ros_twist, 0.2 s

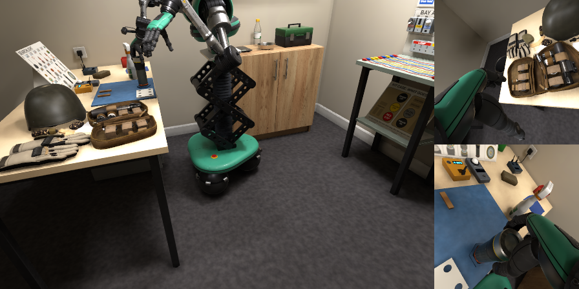R 453 8 911, 0 1 -100, 48 -88 -1, 66, tips 15 6 125, 24 88 126, 6 88 126, -10 41 63, -21 39 58. L 345 479 1031, 0 1 -100, -85 -53 -1, 96, tips 15 12 123, 21 -106 124, 4 -106 125, -12 -107 122, -28 -104 102. Base. Camera 377 1552 1207, -19 -84 -51, -97 25 -5

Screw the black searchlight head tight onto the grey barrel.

right_twist: {linear: {x: -0.009, y: -0.002, z: 0.001}, angular: {x: -0.02, y: 0.01, z: 2.03}}
right_gripper: {position: 0.066}
right_thumb: {thumb_x: 0.000, thumb_y: 0.000, thumb_z: 0.000}
right_index: {index_x: 0.000, index_y: 0.000, index_z: 0.000}
right_middle: {middle_x: 0.000, middle_y: 0.000, middle_z: 0.000}
right_ring: {ring_x: 0.000, ring_y: -0.002, ring_z: 0.005}
right_little: {little_x: 0.000, little_y: 0.000, little_z: 0.000}
left_twist: {linear: {x: 0.000, y: 0.000, z: 0.000}, angular: {x: 0.00, y: 0.00, z: 0.00}}
left_gripper: {position: 0.096}
left_thumb: {thumb_x: 0.000, thumb_y: 0.000, thumb_z: 0.000}
left_index: {index_x: 0.000, index_y: 0.000, index_z: 0.000}
left_middle: {middle_x: 0.000, middle_y: 0.000, middle_z: 0.000}
left_ring: {ring_x: 0.000, ring_y: 0.000, ring_z: 0.000}
left_little: {little_x: 0.000, little_y: 0.000, little_z: 0.000}
cmd_vel: {linear: {x: 0.000, y: 0.000}, angular: {z: 0.00}}
